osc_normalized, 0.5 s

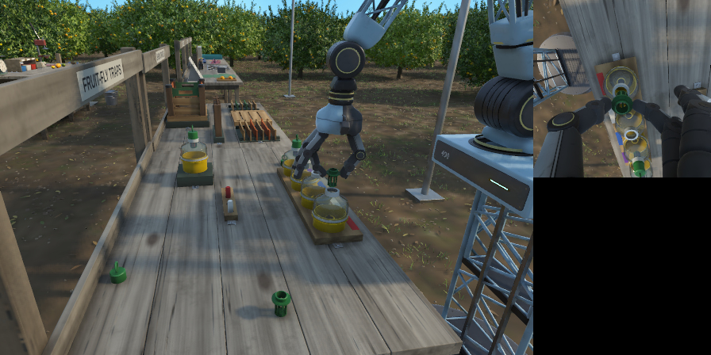R 494 -39 189, 1 0 -100, 98 -19 1, 33, tips 0 -29 175, 30 94 176, 0 27 178, -30 99 174. Base. Camera 758 779 518, -10 -92 -39, -100 10 1

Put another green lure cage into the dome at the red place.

[-0.013, 0.001, -0.062, 0.000, 0.000, 0.000, 0.76, 0.000, 0.000, 0.000, 0.000, 0.000, 0.000, 0.000, 0.000, 0.000, 0.000, -0.013, 0.008, 0.000, 0.000, 0.000]
